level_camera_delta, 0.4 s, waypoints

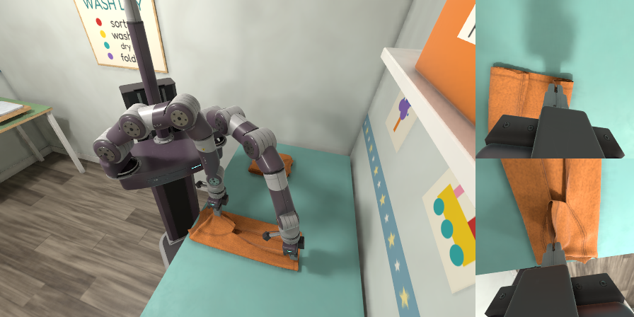R -88 793 608, -1 100 -1, -30 -1 -95, 3. L 220 839 434, 24 97 -7, -31 1 -95, 4. Base. Camera 1662, 0 63 78, 100 0 0

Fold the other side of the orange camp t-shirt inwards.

R506549518501500499502 L502517505500500502501 B500500500
